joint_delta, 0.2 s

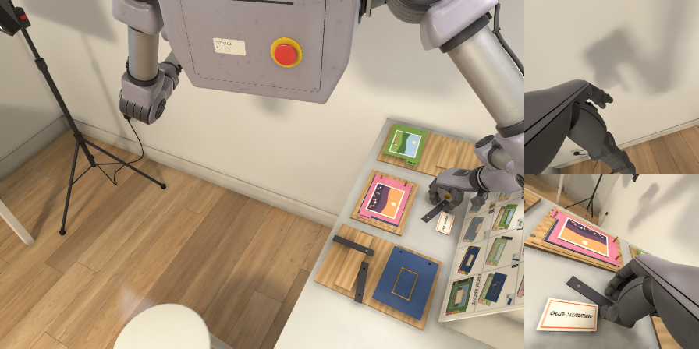R joints -38 45 96 87 -39 -80, 190 -416 755, 0 0 -100, 59 81 0, 17, tips 15 30 125, 22 62 126, 5 63 125, -11 40 67, -27 37 60. L joints 0 21 100 19 -62 4, 487 386 893, 0 0 -100, -100 0 0, 96, tips 15 12 123, 26 -105 124, 5 -106 125, -16 -106 122, -40 -102 103. Torso joints 644. Base. Camera -591 -180 1619, 65 23 -73, 28 -96 -5

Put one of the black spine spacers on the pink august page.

R501498499498499501499t500502500i500498500m500499500r500500500l500500500 L500500500501500500500 B500500500
